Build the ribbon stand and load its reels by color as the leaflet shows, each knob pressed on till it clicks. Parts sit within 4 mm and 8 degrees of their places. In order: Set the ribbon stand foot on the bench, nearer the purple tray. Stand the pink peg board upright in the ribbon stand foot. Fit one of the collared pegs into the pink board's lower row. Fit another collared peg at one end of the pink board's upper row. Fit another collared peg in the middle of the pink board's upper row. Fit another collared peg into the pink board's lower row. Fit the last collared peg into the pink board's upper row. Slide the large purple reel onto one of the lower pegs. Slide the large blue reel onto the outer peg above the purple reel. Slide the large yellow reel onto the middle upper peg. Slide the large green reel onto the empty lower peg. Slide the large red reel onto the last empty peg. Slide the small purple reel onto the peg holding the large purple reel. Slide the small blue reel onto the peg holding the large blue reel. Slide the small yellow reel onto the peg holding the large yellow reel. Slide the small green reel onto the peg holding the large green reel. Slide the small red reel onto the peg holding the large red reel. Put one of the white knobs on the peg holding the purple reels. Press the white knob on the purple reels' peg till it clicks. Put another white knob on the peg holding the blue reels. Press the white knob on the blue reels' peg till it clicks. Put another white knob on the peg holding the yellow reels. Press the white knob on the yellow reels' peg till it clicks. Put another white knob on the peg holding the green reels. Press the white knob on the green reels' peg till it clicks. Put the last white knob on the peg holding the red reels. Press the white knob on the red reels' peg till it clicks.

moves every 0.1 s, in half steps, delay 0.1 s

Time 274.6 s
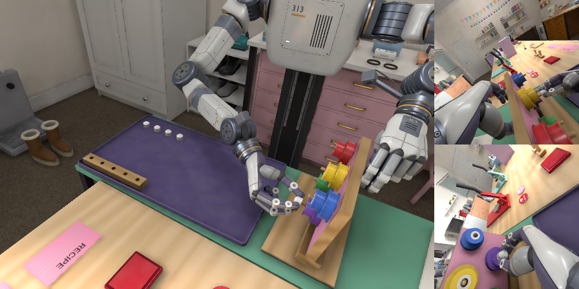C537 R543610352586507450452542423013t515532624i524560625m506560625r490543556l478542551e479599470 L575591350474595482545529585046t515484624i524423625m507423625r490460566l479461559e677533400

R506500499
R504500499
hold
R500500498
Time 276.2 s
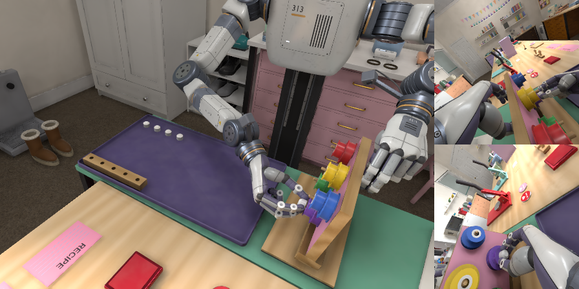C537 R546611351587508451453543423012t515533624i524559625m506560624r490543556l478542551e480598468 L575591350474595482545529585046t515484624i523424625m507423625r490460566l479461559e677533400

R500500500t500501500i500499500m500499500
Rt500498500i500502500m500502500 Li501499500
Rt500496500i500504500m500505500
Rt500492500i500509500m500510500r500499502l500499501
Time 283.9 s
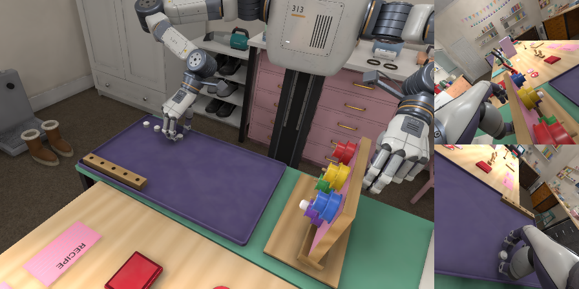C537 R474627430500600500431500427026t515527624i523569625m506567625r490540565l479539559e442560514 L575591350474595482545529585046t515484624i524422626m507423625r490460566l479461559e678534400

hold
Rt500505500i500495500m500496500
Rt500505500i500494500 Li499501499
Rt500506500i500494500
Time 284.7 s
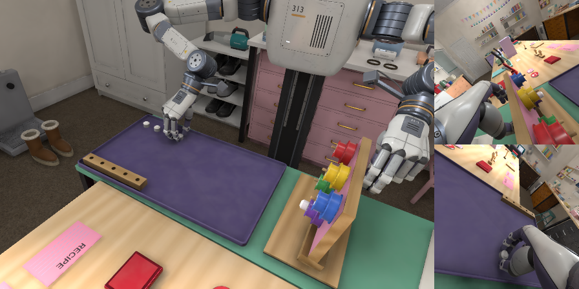C537 R474627430500600500432500427016t515531625i524561626m506562626r490540566l479539560e442560514 L575591350474595482545529585046t515484624i523423625m507423625r490460566l479461559e678534400

Rt501510497i499495498m500497498r500500497l501500497
hold
Ri499495498r500500497
Rr500500497l501500497 Li501499500
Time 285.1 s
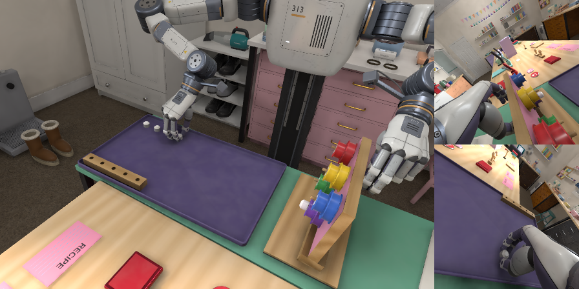C537 R474627430500600500431500427012t515534624i524560625m506563625r490540564l479539557e442561514 L575591350474595482545529585046t515484624i523423625m507423625r490460566l479461559e678534400

Rr500500497 Li501499501
R500490500i499495499r500500497
R500468500r500500497l500500498
R504444491497502497500
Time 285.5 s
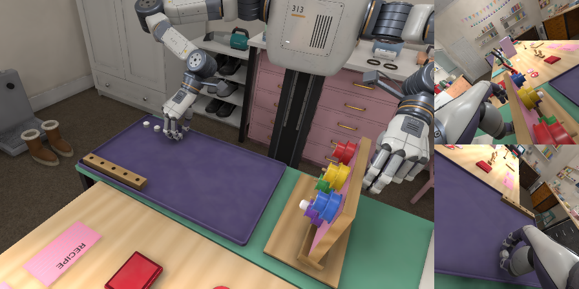C537 R474626430500600500431500427012t515534624i524560625m506562625r490540560l480539555e442560515 L575591350474595482545529585046t515484624i524422626m507423625r490460566l479461559e678534400

R512432479496502491500r500501497l500500498
R520438462492502481500
R532454445487502472500t500505499i499496499l500501499
R538470434484504467500t500504499m500498499r499502499 Li500500499
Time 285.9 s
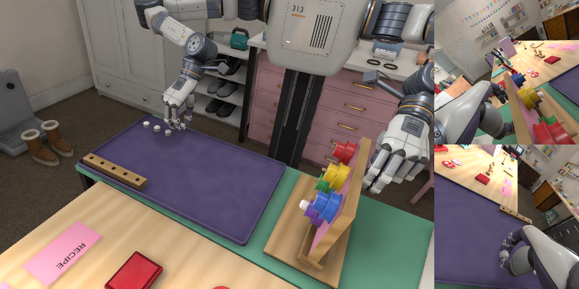C537 R477613425509599496431503428012t515534624i524560625m506562625r491541557l479539553e442557514 L575591350474595482545529585046t515484624i524422626m507423625r490460566l479461559e678534400

R541476429484504465500r499502500e504500462
R541476429484506465500t501506499l500501500
R541474427484506465500t501507498m500497499
R539476429484504465500t501508498
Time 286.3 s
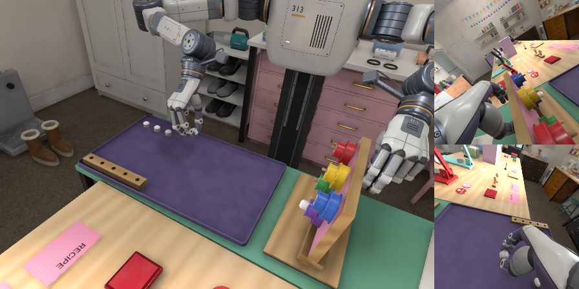C537 R487608410533593484430513430013t515533624i524560626m506562625r490543557l479541552e442557506 L575591350474595482545529585046t515484624i524423625m507423625r490460566l479461559e678534400

R541478429484504465500t501506498m500498499r500500499l500501499
R541478429483504463500m500497499
R541478429484504465500 Li499500500
R541478431482506465500
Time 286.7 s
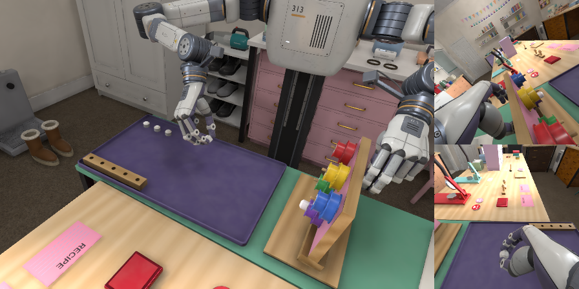C537 R496602394555579473433523430013t515533624i524560626m506562625r490543557l478542551e445561498 L575591350474595482545529585046t515484624i524423625m507423625r490460566l479461559e678534400

R543478430482506465500e516522461
R543478428484506465500
R543480428484504465500t500507498i499495498 Li501500501
R543482428484504465500
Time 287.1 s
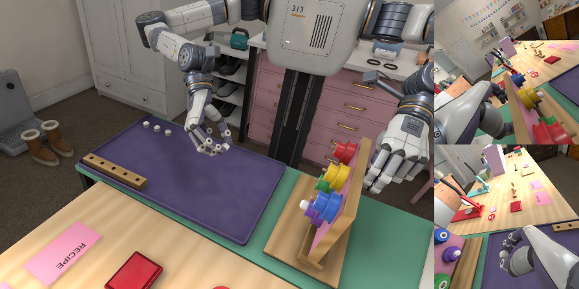C537 R506597379571559463437531429013t515533624i524560626m506562625r490542556l478542551e448566490 L575591350474595482545529585046t515484624i523423625m507423625r490460566l479461559e678534400

R543480428484506465500r500501499
R543480428483506463500
R543480430484506465500e537534455
R547482429482506465500e542532451
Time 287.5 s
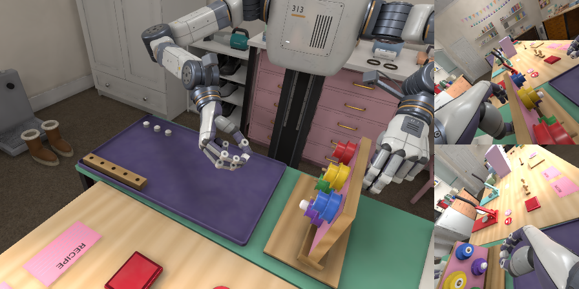C537 R516592364582534455444538427012t514533624i523559625m506562625r490543556l478542551e454573480 L575591350474595482545529585046t515484624i524423626m507423625r490460566l479461559e678534400

R553488428485504469500e551536447
R556498433488504474500e557538446
R559508443492504483500 Li500501499
R554514459
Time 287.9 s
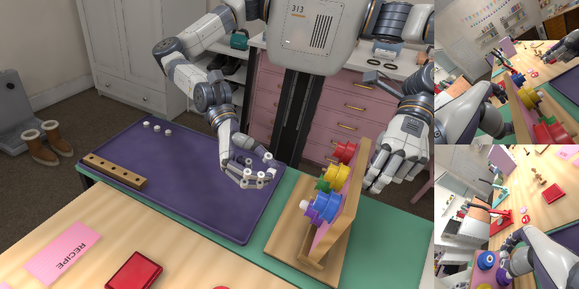C537 R527589349586512450450542424012t514533624i523559625m506562625r490543556l478542551e464580469 L575591350474595482545529585046t515484624i524423626m507423625r490460566l479461559e678533400

R543516472t502507499
R527512483t502506499i500497499
Rt502504499m500498499r500499501 Li500499500
Rr500499502l501499501
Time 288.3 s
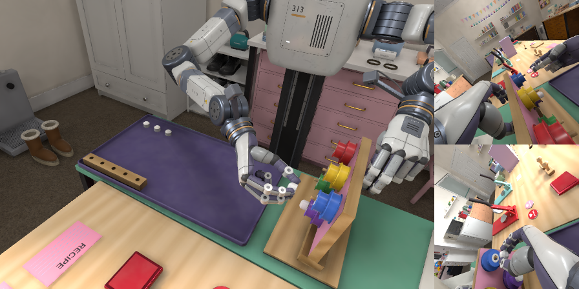C537 R535592344586511449450542424013t515533624i524560625m506562625r490543556l478542551e473584463 L575591350474595482545529585046t515484624i524424625m507423625r490460566l479461559e678533400

Rl501499502
Rt500505499 Li501499500
hold
hold
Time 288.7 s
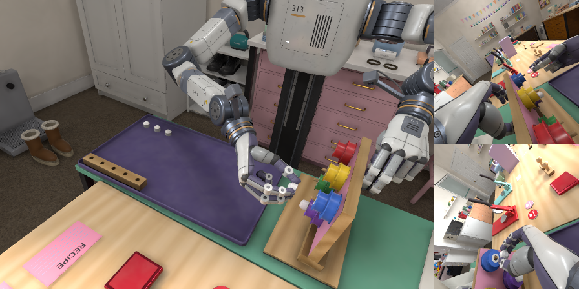C537 R535592344586511449450542424013t515533624i524559625m506562624r490542558l479541553e473585462 L575591350474595482545529585046t515484624i524423625m507423625r490460566l479461559e678534400

hold
R505500497500498500500
R511500493500498502500 Li500500501
R512498491503498503500
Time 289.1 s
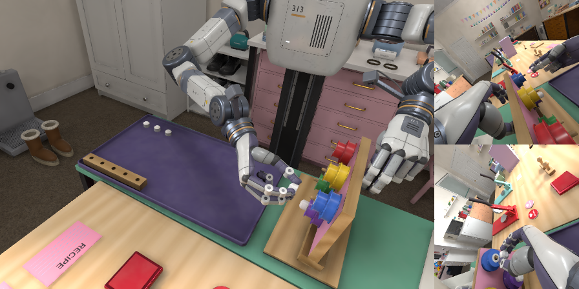C537 R535592343586511450450542424013t515533624i524559625m506562624r490542558l479541553e473584462 L575591350474595482545529585046t515484624i524423625m507423625r490460566l479461559e678534400

R512498491503498503500
R510498491503498503500
R510502491503498503500 Li499500500
R511500493500498502500
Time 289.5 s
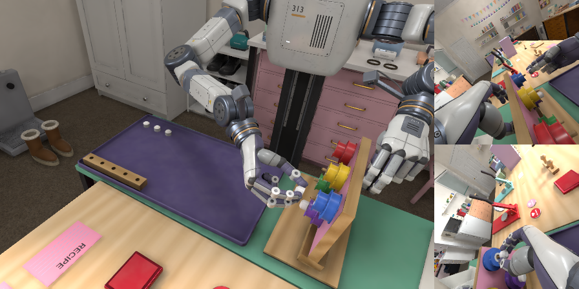C537 R538592342586514451450542424013t515533624i524559625m506562624r490542558l479541553e475583459 L575591350474595482545529585046t515484624i524423626m507423625r490460566l479461559e678534400

R509500496
R505500497
R503500497 Li500500499
hold
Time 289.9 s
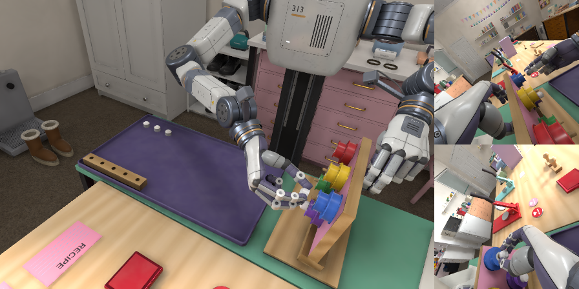C537 R540592341587514452451542424013t515533624i524559625m506562624r490542558l479541553e476582458 L575591350474595482545529585046t515484624i523422626m507423625r490460566l479461559e678534400

Li501500499
Li501500500
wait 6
R503500497
R505502497502498501500
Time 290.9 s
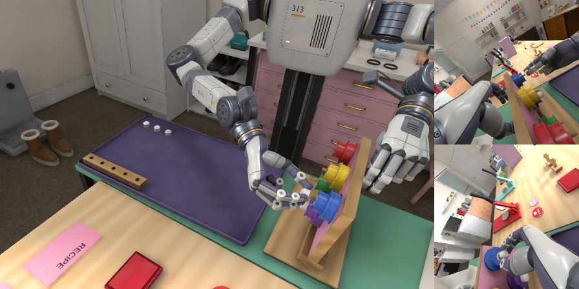C537 R540592341587514452451542424013t515533624i524559625m506562624r490542558l479541553e477582458 L575591350474595482545529585046t515484624i524423625m507423625r490460566l479461559e678534400

R505500497
R503500497e499490496
R505500497
R503500497
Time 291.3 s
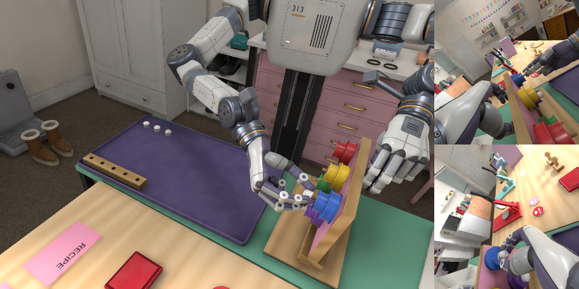C537 R541592340587515453451542424013t515533624i524559625m506562624r490542558l479541553e477581457 L575591350474595482545529585046t515484624i524423625m507423625r490460566l479461559e678533400

hold
Li500500501
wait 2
R504500499501502506500
R506500499504506509500
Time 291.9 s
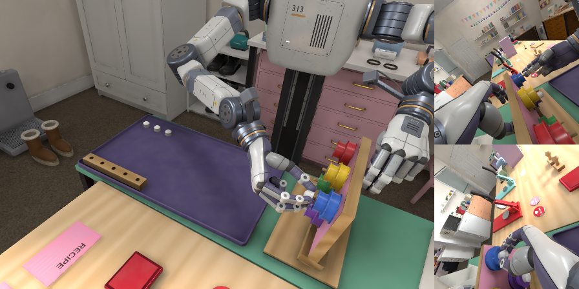C537 R541592340587515453451542424013t515533624i524559625m506562624r490542558l479541553e478581456 L575591350474595482545529585046t515484624i524423626m507423625r490460566l479461559e678533400

R507498496
R507500496 Li500500499
hold
hold
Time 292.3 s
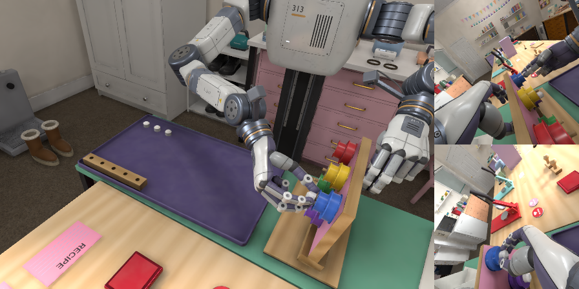C537 R542592339585520451447542426013t515533624i524559625m506562624r490542558l479541553e479581455 L575591350474595482545529585046t515484624i523423626m507423625r490460566l479461559e678533400

Rt502506498i499497499
Rt502507498m500497499l500500499 Li501499500
Rt501505498m500498499
Rt500502500i500499500m500499500l500501500
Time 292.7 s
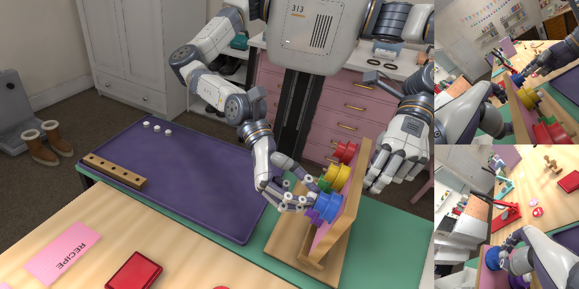C537 R543592339585520451448542426013t516533624i524560625m506562624r490542558l479541553e479581455 L575591350474595482545529585046t515484624i523423625m507423625r490460566l479461559e678533400

Rt499499500i500501500m500501500l500500501
Rt499497500i500503500m500504500
Rt500495500i500505500m500506500
Rt500490500i500510500m500508500r500498503l500500502
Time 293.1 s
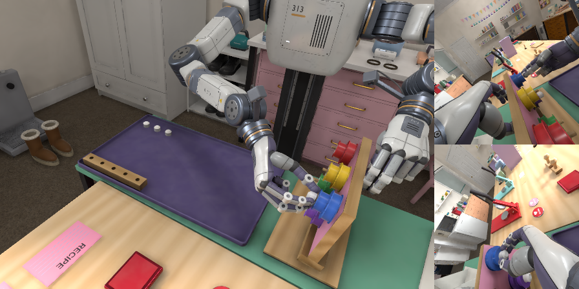C537 R543592339585520451448542426015t515532624i524560625m506563624r490542558l478541553e479581455 L575591350474595482545529585046t515484624i524423625m507423625r490460566l479461559e678533400

Rt500490500i500511500m500504501r500499505l500500503
Rt500494500r500500504l501499505
R498500500t500499500i500502500r500500503l501498503
R491498504t500502500i500498500r500500502l501499503
